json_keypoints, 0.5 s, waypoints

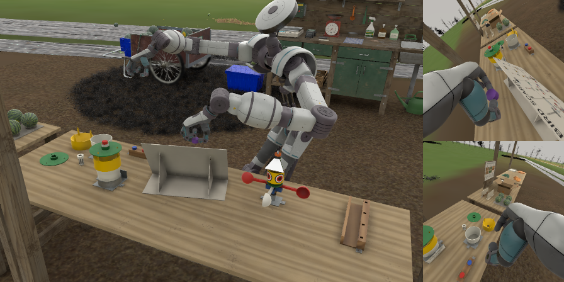R 829 -216 454, 21 30 -93, 82 -57 0, 20, tips 24 30 133, 25 87 135, 8 54 93. L 690 450 329, -1 -1 -100, -84 54 0, 13, tips 24 -35 133, 26 -80 135, 9 -56 78. Base. Camera 1132 1872 1085, -31 -84 -45, -94 34 1
{"right": {"points": [803.6, -252.1, 565.5, 812.3, -204.3, 454.0, 845.2, -227.3, 453.9], "thumb": [24.1, 29.8, 133.1], "index": [25.2, 86.6, 135.2], "middle": [8.4, 54.1, 92.7]}, "left": {"points": [690.9, 451.4, 449.1, 676.1, 459.3, 329.1, 703.9, 441.3, 329.0], "thumb": [24.5, -34.7, 133.0], "index": [26.1, -80.3, 135.0], "middle": [8.5, -56.1, 78.2]}, "base": [0.0, 0.0, 0.000]}

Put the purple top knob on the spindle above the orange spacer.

{"right": {"points": [804.0, -252.0, 564.9, 812.8, -204.3, 453.2, 845.9, -227.5, 453.2], "thumb": [24.4, 30.0, 133.1], "index": [25.1, 86.6, 135.3], "middle": [8.4, 54.1, 92.0]}, "left": {"points": [691.7, 450.9, 448.5, 682.2, 455.5, 328.6, 699.0, 444.6, 328.5], "thumb": [25.3, -39.4, 130.6], "index": [27.1, -73.6, 132.6], "middle": [8.6, -55.5, 78.8]}, "base": [-12.8, -80.1, 0.302]}
